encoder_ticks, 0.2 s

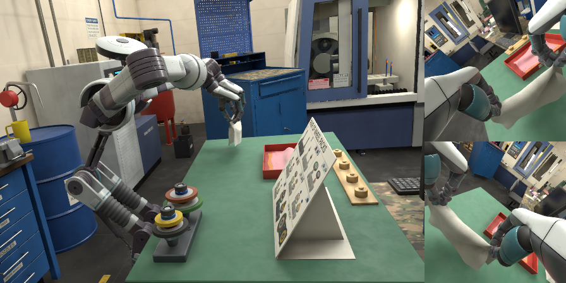R joints -29 131 69 131 69 -70 82, 627 -104 188, -1 1 -100, 100 8 -1, 0, tips 23 52 151, 30 72 154, 6 72 154. L joints 125 50 -83 127 65 -81 65, 649 88 191, 1 0 -100, -97 23 0, 0, tips 21 -50 154, 30 -62 155, 6 -66 155. Torso joints 387. Base. Camera 668 -1687 546, -9 96 -28, 99 6 -11
1713,3535,2828,3539,2831,1249,2981,0,23,52,151,30,72,154,6,72,154,3467,2618,1109,3498,2784,1131,2793,0,21,-50,154,30,-62,155,6,-66,155,387,0,0,2048

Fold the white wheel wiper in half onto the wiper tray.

1720,3500,2822,3541,2831,1256,2942,0,23,62,147,30,63,151,6,69,152,3478,2584,1099,3488,2780,1123,2817,0,23,-71,146,29,-48,149,7,-58,151,387,0,0,2048
